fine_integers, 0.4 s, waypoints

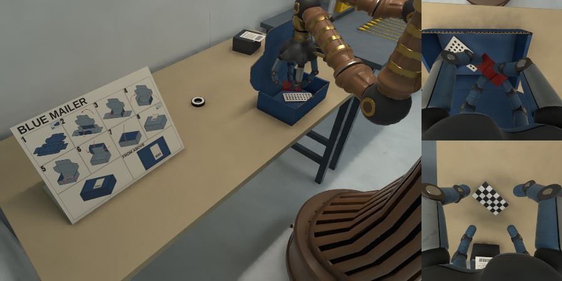R 662 -302 82, 0 0 -100, 42 91 0, 120, tips 0 -70 179, 70 0 179, 0 69 179, -70 0 179. L 469 52 119, 0 0 -100, -74 68 0, 22, tips 0 18 176, 41 1 178, 1 -23 176, -42 1 177. Base. Camera -42 963 748, 53 -51 -68, -69 -72 -1
66156,-30208,8223,-6747,-30656,-6,11960,0,-6973,17888,6950,16,17878,6,6947,17919,-6963,4,17897,46882,5221,11929,12651,-28740,17,2154,0,1822,17592,4100,107,17781,136,-2291,17643,-4208,143,17724,0,0,0

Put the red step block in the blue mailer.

66159,-30216,8226,-6746,-30654,12,11992,0,-6936,17888,6936,16,17881,7,6931,17921,-6997,4,17900,47312,5375,8793,12654,-28739,17,636,0,755,16973,2181,164,16971,-13,-600,16749,-2231,-138,16941,9,1,0
